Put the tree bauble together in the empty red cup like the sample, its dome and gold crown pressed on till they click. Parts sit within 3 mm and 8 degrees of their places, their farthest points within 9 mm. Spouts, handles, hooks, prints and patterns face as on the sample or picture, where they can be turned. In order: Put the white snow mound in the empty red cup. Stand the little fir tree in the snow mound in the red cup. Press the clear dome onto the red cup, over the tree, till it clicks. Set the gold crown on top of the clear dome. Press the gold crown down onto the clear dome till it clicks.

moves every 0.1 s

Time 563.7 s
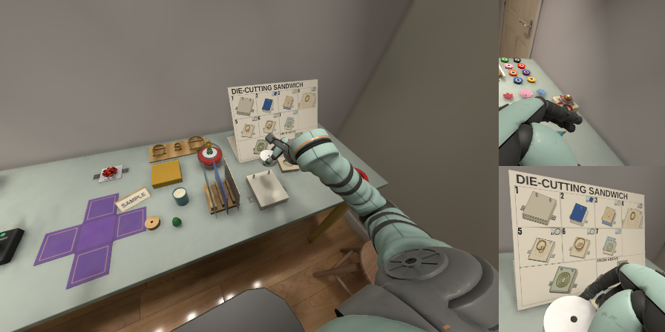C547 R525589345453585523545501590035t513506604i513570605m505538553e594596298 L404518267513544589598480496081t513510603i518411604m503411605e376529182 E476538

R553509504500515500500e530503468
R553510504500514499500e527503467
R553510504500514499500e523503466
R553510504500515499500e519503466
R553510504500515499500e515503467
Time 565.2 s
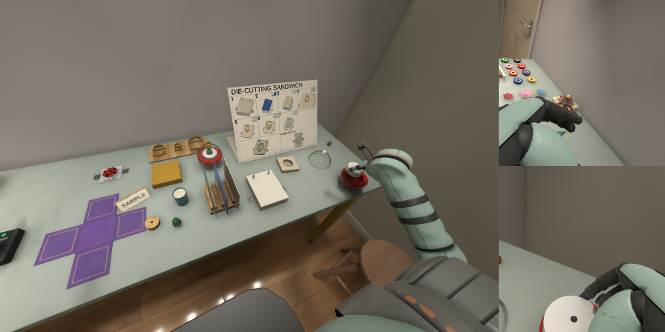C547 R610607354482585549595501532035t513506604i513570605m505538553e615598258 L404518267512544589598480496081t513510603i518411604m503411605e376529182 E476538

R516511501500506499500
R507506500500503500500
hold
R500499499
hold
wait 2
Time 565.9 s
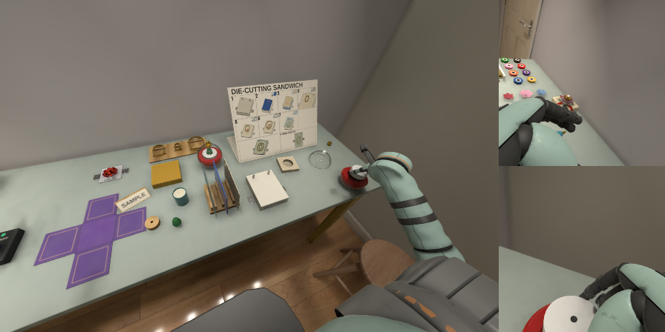C547 R614611354486585550596501526035t513506604i513570605m505538553e614599257 L404518267512544589598480496081t513510603i518411604m503411605e376529182 E476538

hold
R499498499
hold
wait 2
R500500499501500499500
R500502499
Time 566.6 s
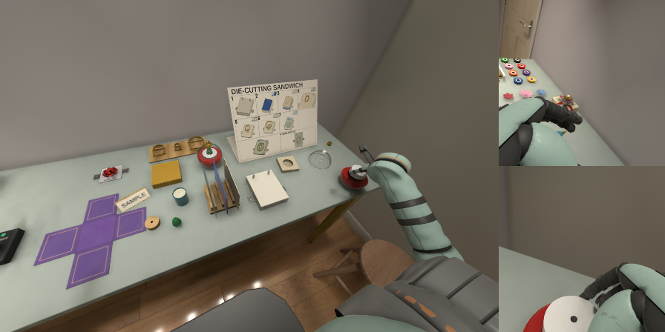C547 R614611354486585550596500527035t513506604i513570605m505538553e614599257 L404518267512544589598480496081t513510603i518411604m503411605e376529182 E476538

R500502498
R500502499501500500500
R500503499
R500503499
R500503499
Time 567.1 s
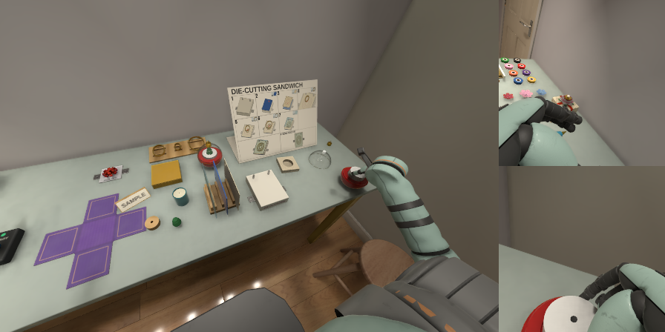C547 R614614354486585551596499527035t513506604i513570605m505538553e613600256 L404518267512544589598480496081t513510603i518411604m503411605e376529182 E476538

R500503499
R500503499
R500503499
R500503499
R500503499
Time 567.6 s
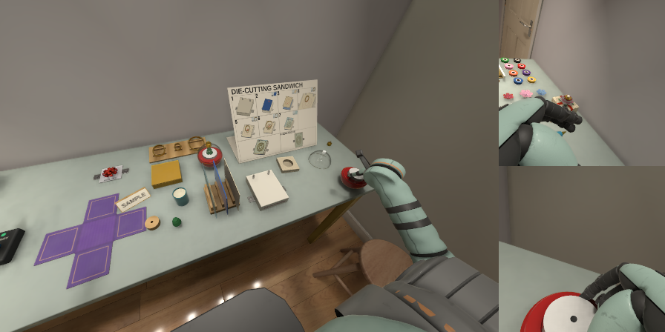C547 R614616354486585551596499527035t513506604i513571606m505538553e613601255 L404518267512544589598480496081t513510603i518411604m503411605e376529182 E476538

R501503499
R501499500
hold
hold
R500499499
hold
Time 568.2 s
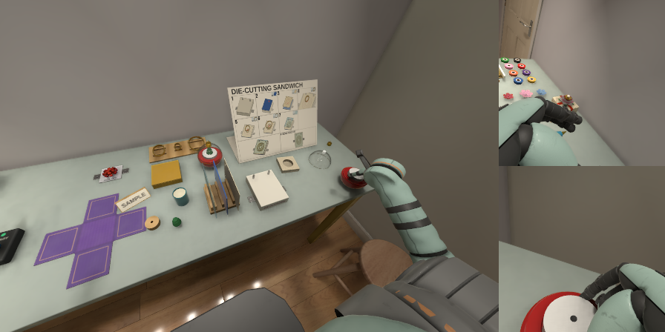C547 R614616354486585551596500527035t514507604i513571606m505538553e613601255 L404518267512544589598480496081t513510603i518411604m503411605e376529182 E476538

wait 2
Rt499509500i500490500
R500498499t500502500i500498500
Rt500499500i500501500
R501496500t500499500i500501500
R500487499500498499500t500498500i500502500
R497477499500495499500t500498500i500502500
